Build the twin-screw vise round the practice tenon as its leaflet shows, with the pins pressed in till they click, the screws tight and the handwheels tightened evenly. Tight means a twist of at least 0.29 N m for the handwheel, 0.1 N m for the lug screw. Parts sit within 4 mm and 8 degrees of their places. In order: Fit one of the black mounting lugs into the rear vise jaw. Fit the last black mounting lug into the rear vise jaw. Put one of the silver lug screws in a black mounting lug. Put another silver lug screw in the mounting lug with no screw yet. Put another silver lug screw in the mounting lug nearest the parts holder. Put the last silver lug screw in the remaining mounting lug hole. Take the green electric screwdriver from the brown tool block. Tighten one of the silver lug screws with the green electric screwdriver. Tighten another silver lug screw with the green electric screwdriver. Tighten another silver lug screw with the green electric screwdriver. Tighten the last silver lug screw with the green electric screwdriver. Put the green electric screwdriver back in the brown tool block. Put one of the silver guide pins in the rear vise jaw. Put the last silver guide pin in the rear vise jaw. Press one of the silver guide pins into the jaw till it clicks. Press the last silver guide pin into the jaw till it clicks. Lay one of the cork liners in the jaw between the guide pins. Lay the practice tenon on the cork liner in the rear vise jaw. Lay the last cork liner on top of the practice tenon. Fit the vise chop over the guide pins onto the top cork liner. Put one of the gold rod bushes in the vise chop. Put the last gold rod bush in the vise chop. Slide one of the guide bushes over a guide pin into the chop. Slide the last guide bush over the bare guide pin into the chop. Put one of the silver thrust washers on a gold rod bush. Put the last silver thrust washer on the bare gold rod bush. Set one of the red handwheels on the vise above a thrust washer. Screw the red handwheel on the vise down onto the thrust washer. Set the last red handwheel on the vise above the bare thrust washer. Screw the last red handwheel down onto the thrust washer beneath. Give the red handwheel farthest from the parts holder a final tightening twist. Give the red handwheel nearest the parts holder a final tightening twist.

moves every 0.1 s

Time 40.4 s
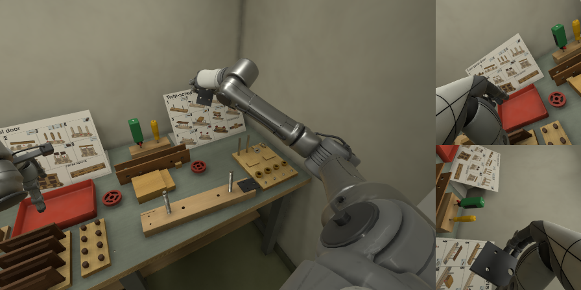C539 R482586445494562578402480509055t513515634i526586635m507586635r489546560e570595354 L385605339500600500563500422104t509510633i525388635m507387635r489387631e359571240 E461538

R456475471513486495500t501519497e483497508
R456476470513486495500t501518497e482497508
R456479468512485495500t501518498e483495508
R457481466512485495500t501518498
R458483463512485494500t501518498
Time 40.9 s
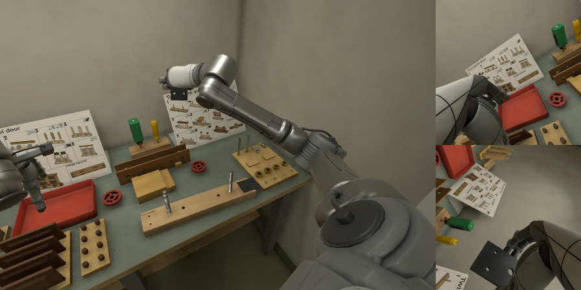C539 R459575430478545587402491481055t513515634i526586635m507586635r489546560e563593358 L385605339500600500563500422104t509510633i525388635m507387635r489387631e360571240 E461538

R458486462512485494500t501518497
R458490462510485493500t501518497
R459495462509484492500t501518497
R461499462509484491500t501518498m500491498
R463504462509484490500t501518498e480492507
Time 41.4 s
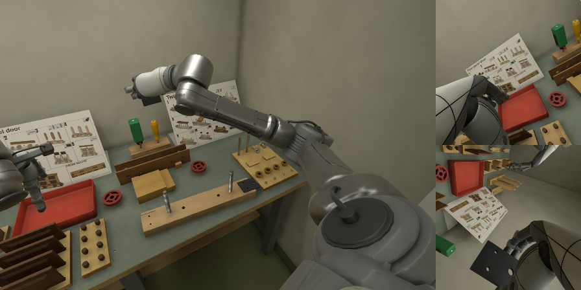C539 R437571412461532586411509456054t513515634i526586635m507586635r489546560e555587362 L385605339500600500563500422104t509510633i525388635m507387635r489387631e360571241 E461538

R465509464507485489500t501518498
R467513466506485488500t501518497
R470517468505485487500t501518497
R473522469504485487500t501518497
R477525471502486486500t501518498i498491499
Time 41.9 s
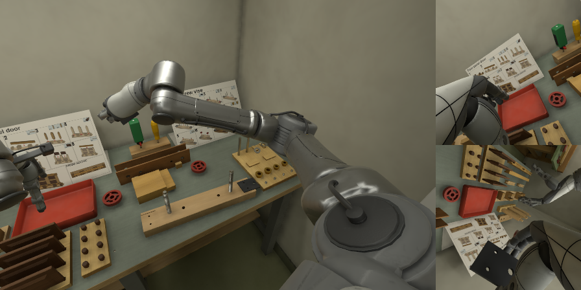C539 R420579395446533578429533437054t513515634i526586635m508586635r489546560e544582366 L385605339500600500563500422104t509510633i525388635m507387635r489387631e360571241 E461538

R480528474501486485500t501518498
R483530476500487484500t501518498
R486533477499487484500t501518498
R489533479498487484500t501518497
R493533481498488484500t501518497
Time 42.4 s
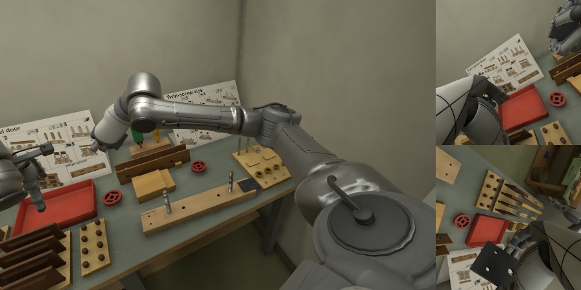C539 R412594384441546566454548425055t513515634i525586635m508586635r489546560e535576367 L385605339500600500563500422104t509510633i525388635m507387635r489387631e360571241 E461538

R496533482497488484500t501518497m499491498
R499534482496488484500t501518498
R502533483495489484500t501518498
R504533483495489483500t501518498
R507531484494489484500t501518498
